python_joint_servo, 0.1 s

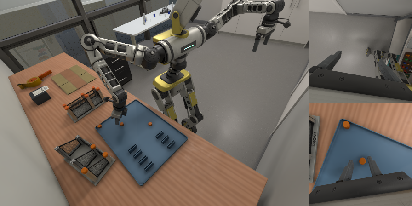R joints 53 135 -103 136 -116 61 149, 38 -504 881, -25 -23 -94, -68 73 0, 42. L joints 39 103 -24 116 106 -99 21, 300 431 1069, 0 0 -100, 0 -100 0, 110. Torso joints 417. Base. Camera 676 -583 1551, -63 34 -70, 58 80 -13
right.servo_j([0.933, 2.361, -1.795, 2.382, -2.020, 1.062, 2.596])
right.gripper.move(0.042)
left.servo_j([0.680, 1.790, -0.422, 2.032, 1.845, -1.731, 0.369])
left.gripper.move(0.110)
torso.move(0.417)
base.move(0.000, 0.000, 0.000)

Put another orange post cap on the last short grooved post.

right.servo_j([0.940, 2.341, -1.829, 2.377, -2.049, 1.053, 2.632])
